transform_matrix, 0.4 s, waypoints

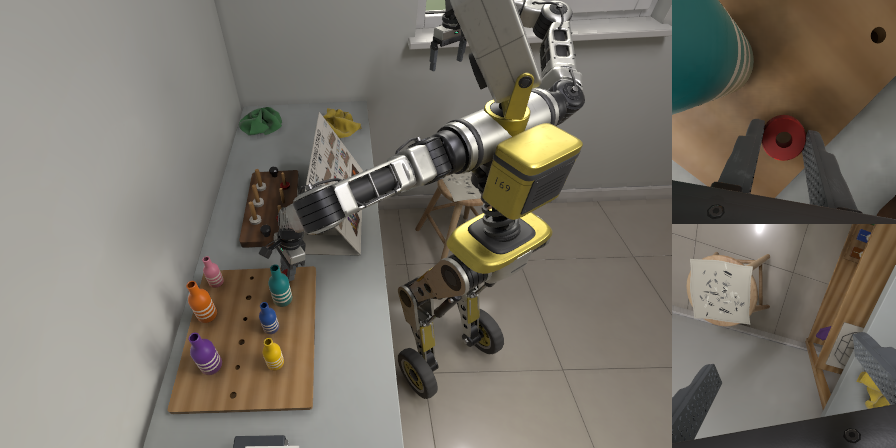R 499 -239 362, 0 0 -100, 0 100 0, 110. L 224 553 41, 0 20 -98, 100 0 0, 33. Base. Camera -495 751 1003, 61 -32 -73, -51 -86 -5
right matrix: -1.000 0.000 0.000 0.499 0.000 1.000 0.000 -0.239 0.000 0.000 -1.000 0.362; gripper: 0.110
left matrix: -0.003 1.000 -0.003 0.224 0.979 0.003 0.203 0.553 0.203 -0.002 -0.979 0.041; gripper: 0.033
base: 0.000 0.000 0.000

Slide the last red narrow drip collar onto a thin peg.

right matrix: -1.000 0.000 0.000 0.498 0.000 1.000 0.000 -0.239 0.000 0.000 -1.000 0.362
left matrix: 0.090 0.996 0.019 0.286 0.975 -0.092 0.202 0.553 0.203 0.001 -0.979 0.089; gripper: 0.023
